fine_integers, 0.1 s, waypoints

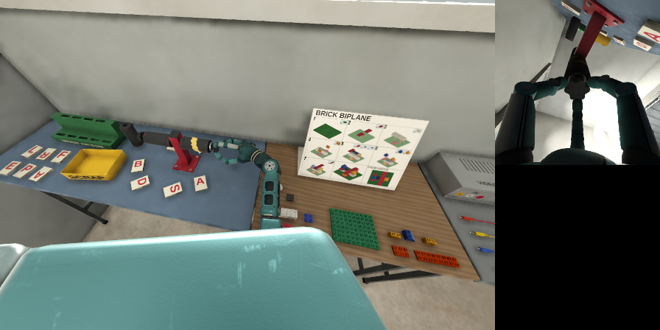R -51 570 145, -96 27 0, -27 -96 6, 39, tips 0 -28 151, 24 14 152, -24 14 152. Base. Head 86 52. Camera 35 75 653, 4 61 -79, 100 -7 0
-5102,57049,14544,-20951,3530,21142,3861,0,-2761,15129,2359,1362,15190,-2422,1398,15231,0,0,0,15007,9068

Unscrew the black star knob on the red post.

-5133,57024,14616,-21760,11035,24051,5075,0,-3342,15219,2891,1723,15192,-2971,1669,15228,29,-1,2,14870,9075
